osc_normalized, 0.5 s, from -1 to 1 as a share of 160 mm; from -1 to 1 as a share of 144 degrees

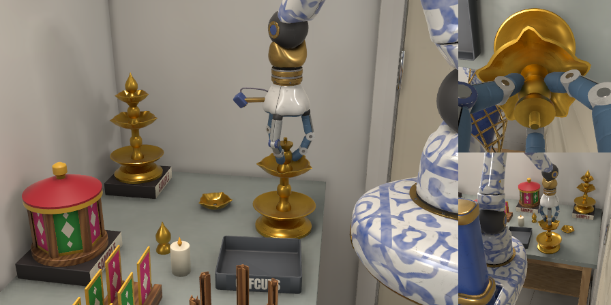R 370 -149 167, 0 0 -100, -28 -96 0, 22, tips 0 -19 146, 17 9 146, -16 10 146. Base. Camera 237 842 555, 23 -91 -36, -97 -24 -2

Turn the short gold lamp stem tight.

[-0.001, -0.003, -0.008, 0.001, -0.003, -0.435, 0.89, 0.000, 0.000, 0.000, -0.007, 0.006, -0.007, -0.005, -0.007, 0.000, 0.000, 0.000, 0.000]
